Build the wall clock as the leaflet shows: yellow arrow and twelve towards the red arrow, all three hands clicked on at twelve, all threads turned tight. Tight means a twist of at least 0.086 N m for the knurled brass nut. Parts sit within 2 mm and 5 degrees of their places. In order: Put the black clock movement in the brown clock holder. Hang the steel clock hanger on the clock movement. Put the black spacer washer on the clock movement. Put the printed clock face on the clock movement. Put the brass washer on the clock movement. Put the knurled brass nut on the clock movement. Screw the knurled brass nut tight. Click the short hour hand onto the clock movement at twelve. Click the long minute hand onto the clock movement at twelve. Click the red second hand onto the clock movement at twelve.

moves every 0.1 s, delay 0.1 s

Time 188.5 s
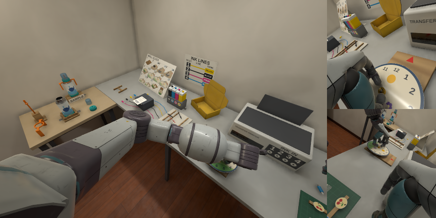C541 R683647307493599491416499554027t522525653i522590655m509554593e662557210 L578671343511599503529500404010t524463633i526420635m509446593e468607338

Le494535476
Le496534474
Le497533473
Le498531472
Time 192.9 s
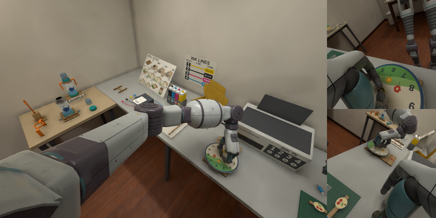C541 R683646307493599491416499554027t522525653i522590655m509554593e662557210 L580671343490599500506500600002t525459633i527428636m509445579e492592338

L499500498501547502500
L499500499501539502500
L499500499501527502500
L499500500501514501500
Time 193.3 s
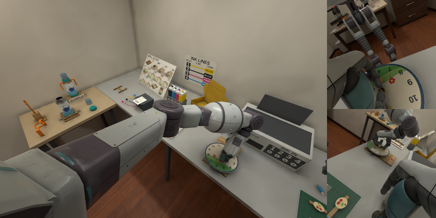C541 R683647307493599491416499554027t522525653i522590655m509554593e662557210 L579671342491599506558500581002t525459633i527428636m509445579e501589335

hold
hold
hold
L501500500500499501500t500496498i501504498
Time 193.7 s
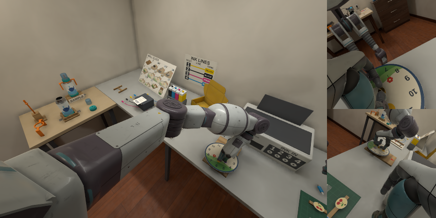C541 R683646307493599491416499554027t522525653i522590655m509554593e662557210 L579671342491599508568500573002t525459633i527428636m509445579e503588334

L501500500500498500500t500499500i500501500
L500500500500498500500t500501500i500499500
L500500500500497500500
L500500500500497500500t500502500i500498500
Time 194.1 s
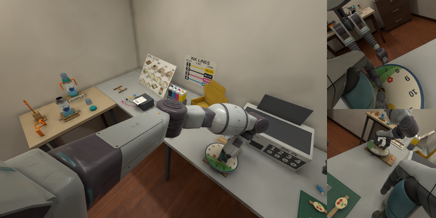C541 R683646307493599491416499554027t522525653i522590655m509554593e662557210 L579671342491599508566500575003t525460633i527427636m509445579e503588334

L500500500500497500500t500503500i500495500m500501505
L500500500500496500500t499503500i499494500m500501508
L500500500500492500500t499501500m500501509e498499502
L501500501500481500500m500500508
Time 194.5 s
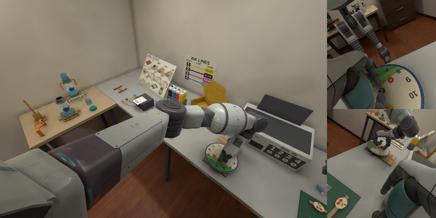C541 R683647307493599491416499554027t522525653i522590655m509554593e662557210 L579671342490599507560500580008t524463633i526421636m509446587e502588334

L501500502500469500500
L501501502500457500500m500499503
L500501502500449500500e456516515
L500500503500444499500
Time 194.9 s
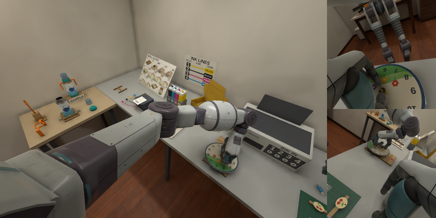C541 R683647307493599491416499554027t522525653i522590655m509554593e661557210 L580671342487599503519499598009t524462633i526421636m509446592e496591336

L499501503499442499500e434518516
L499500503499442498500
L498499503499443498500m500500501e427515510
L498500502500447498500
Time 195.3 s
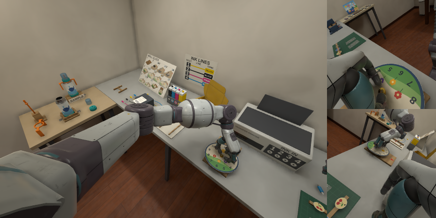C541 R683647307493599491416499554027t522525653i522590655m509554593e662557210 L580671343489599493434498575009t524462633i526421636m509445592e466599343

L498500501500451498500
L499500500500456498500
L498501500500460498500
L498501500500463498500e466508496
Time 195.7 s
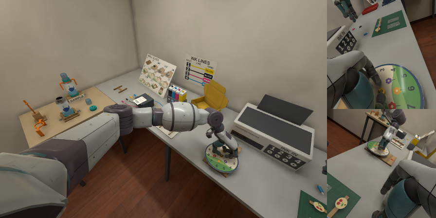C541 R683646307493599491416499554027t522525653i522590655m509554593e662557210 L580671344495599488404498528009t524462633i526421636m509446593e451601344

L498500500501463498500
L498501499501464499500
L498499499501464499500
L498500499501463500500
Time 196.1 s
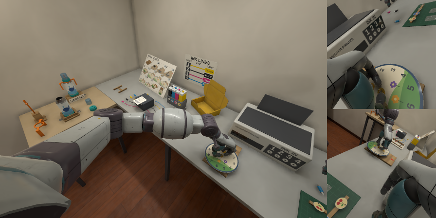C541 R683646307493599491416499554027t522525653i522590655m509554593e662557210 L579671344503599487404499471009t524462633i526421636m509446593e439606341

L498500499501459500500
L499500499501455500500
L498501499502449500500
L499500498502445501500e534540468
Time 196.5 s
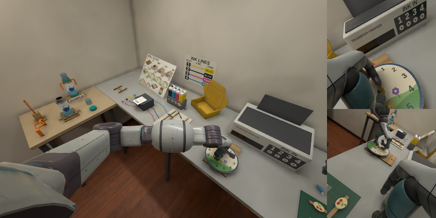C541 R683647307493599491416499554027t522525653i522590655m509554593e662557210 L578671344509599490432499427009t524462633i526421636m509446593e439617334

L499500497502444501500
L500499497502447502500e552528469
L500500497502454502500
L500499498502462503500
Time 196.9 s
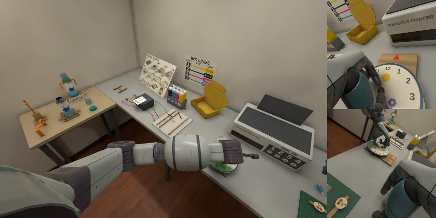C541 R683646307493599491416499554027t522525653i522590655m509554593e662557210 L578671344514599499507498400009t524462633i526421636m509445593e458634318

L500501497502475503500
L500500498502488502500
hold
hold
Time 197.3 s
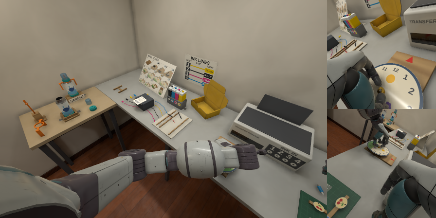C541 R683647307493599491416499554027t522525653i522590655m509554593e662557210 L578671343512599504530500405009t524462633i526421636m509445593e466636313

Li500501500
L501500500500501500500t500496500i501505500
L501500500500502500500t500495500i501506500
L500500501500503500500i501506500e497496505
